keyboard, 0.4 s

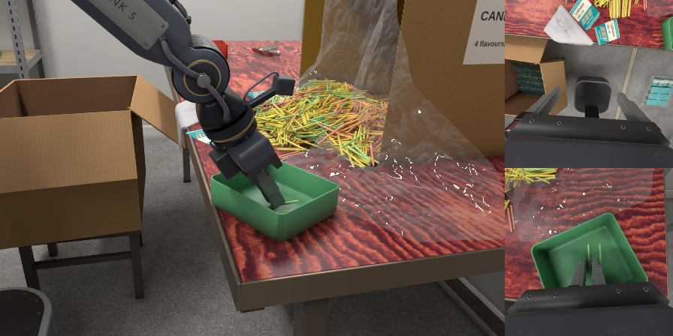R 39 304 571, 46 87 20, 41 0 -91, 10. L -252 15 905, 0 100 0, 24 0 -97, 110. Camera 327, 1 41 91, 100 -3 0

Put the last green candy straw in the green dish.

R> r15 w1
